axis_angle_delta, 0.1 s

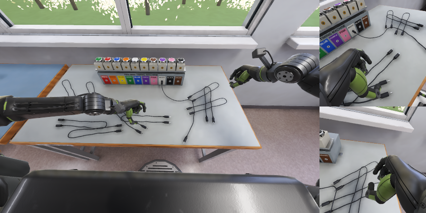R 497 -336 190, 13 39 -91, 94 -35 -1, 13, tips 18 27 106, 17 66 108, 6 44 74, -10 40 66, -22 39 59. L 354 103 82, -20 -37 -91, -90 44 2, 40, tips 15 -9 116, 15 -84 117, 6 -43 74, -10 -40 67, -21 -39 60. Base. Head 1 56. Camera 94 1 559, 56 1 -83, 2 -100 0

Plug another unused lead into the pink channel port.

right position: -1.7 -4.5 0.2; rotation: -0.05 -0.41 0.91 7.7; gripper: 1.3; thumb: 0.0 0.0 0.0; index: 0.0 0.1 0.0; middle: 0.0 0.0 0.0; ring: 0.0 0.0 0.0; little: 0.0 0.0 -0.1
left position: -0.2 -0.5 -2.9; rotation: 0.02 0.03 -1.00 1.3; gripper: 3.9; thumb: 0.0 0.0 0.0; index: 0.0 0.0 0.0; middle: 0.0 0.0 0.1; ring: 0.0 0.0 0.0; little: 0.1 0.0 0.0
base: 0.0 0.0 0.0
